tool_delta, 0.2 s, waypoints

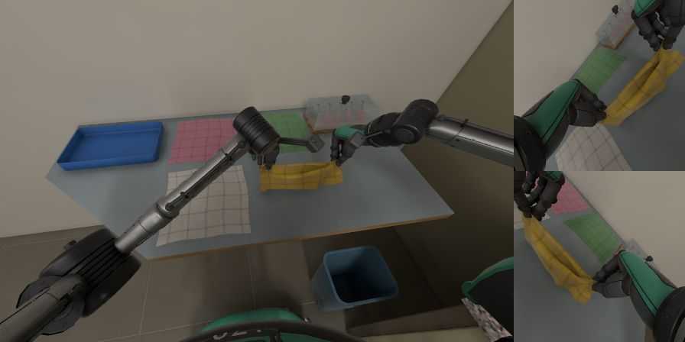R 226 413 397, 0 100 1, -38 -1 92, 1, tips 14 37 126, 20 52 126, 4 53 127, -13 48 122, -28 49 109. L 38 410 376, 1 100 2, -20 2 -98, 0, tips 14 -40 125, 22 -51 126, 4 -51 126, -12 -47 122, -28 -49 110. Base. Head -9 46. Camera 539, 1 76 65, 100 -1 0

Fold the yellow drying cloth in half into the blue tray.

R499500480500500500499t503524491i499486495m501492496r500500500l500500500 L499501479500500500500t503480492i498512495m501505497r500500500l500500500 B500500500 E499500
